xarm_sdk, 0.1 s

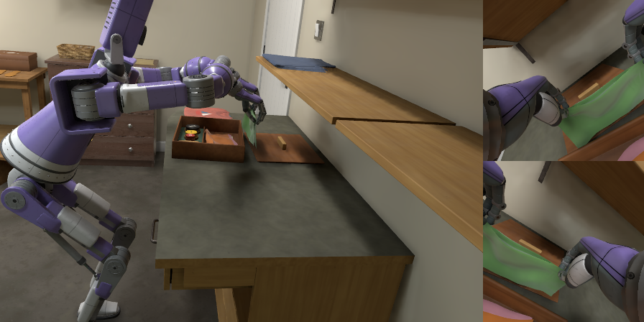R 626 123 154, 21 -1 -98, 98 -6 21, 0, tips 17 47 120, 21 61 125, 4 60 125, -13 56 122. L 638 310 155, 20 -1 -98, -98 6 -21, 0, tips 18 -49 120, 22 -61 125, 4 -56 123, -12 -55 122. Base. Camera 359 -1343 585, 14 91 -38, 99 -12 9
right.set_servo_cartesian([625.6, 122.6, 154.0, 168.0, 0.0, 86.3])
right.set_gripper_position(0)
right.move_thumb(16.8, 46.5, 120.4)
right.move_index(21.0, 60.7, 125.0)
right.move_middle(4.5, 59.9, 124.7)
right.move_ring(-12.9, 56.0, 122.0)
left.set_servo_cartesian([638.0, 309.9, 154.6, -168.1, -0.1, -93.4])
left.set_gripper_position(0)
left.move_thumb(17.6, -49.1, 119.7)
left.move_index(21.8, -61.5, 125.2)
left.move_middle(4.3, -56.3, 122.9)
left.move_ring(-12.1, -55.4, 122.0)
base.move(0.0, 0.0, 0.0)

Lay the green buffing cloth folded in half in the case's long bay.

right.set_servo_cartesian([610.9, 123.6, 147.9, 168.5, -0.1, 86.2])
right.move_thumb(17.5, 59.5, 114.2)
right.move_index(20.3, 46.8, 119.9)
right.move_middle(4.7, 54.2, 122.3)
right.move_ring(-12.9, 56.3, 122.0)
left.set_servo_cartesian([622.9, 310.0, 147.6, -168.7, 0.0, -94.0])
left.move_thumb(17.8, -60.0, 114.4)
left.move_index(20.6, -47.0, 119.9)
left.move_middle(4.4, -55.3, 122.4)
left.move_ring(-12.1, -55.3, 122.0)
base.move(0.1, -0.2, 0.0)
